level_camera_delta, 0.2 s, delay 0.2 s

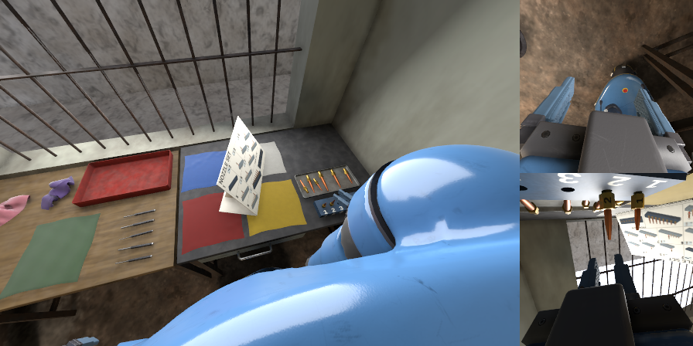R 357 696 378, -56 23 80, -80 11 -59, 25. L -562 778 -165, 0 100 0, 35 0 94, 94. Base. Head -25 54. Camera 1661, 0 81 58, 100 0 0

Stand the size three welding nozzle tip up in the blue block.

R492498517504482473500 L500500500 B500500500
